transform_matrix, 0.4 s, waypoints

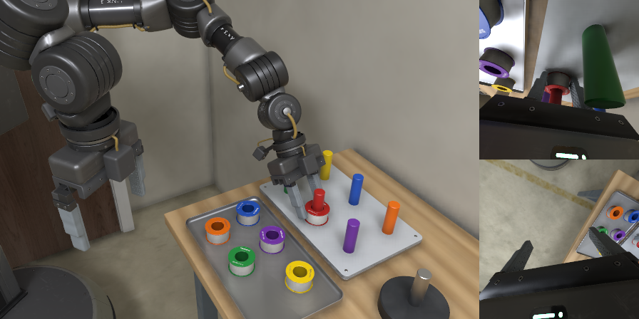R 557 -46 958, 0 0 -100, 0 100 0, 110. L 746 303 763, 47 -22 -85, 42 91 0, 44. Camera 916 -373 1366, -36 73 -58, 90 44 0
right matrix: -1.000 0.000 0.000 0.557 0.000 1.000 0.000 -0.046 0.000 0.000 -1.000 0.958; gripper: 0.110
left matrix: -0.775 0.420 0.473 0.746 0.360 0.908 -0.216 0.303 -0.520 0.003 -0.854 0.763; gripper: 0.044

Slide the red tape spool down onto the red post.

left matrix: -0.776 0.420 0.471 0.747 0.361 0.908 -0.214 0.303 -0.518 0.004 -0.856 0.762; gripper: 0.058
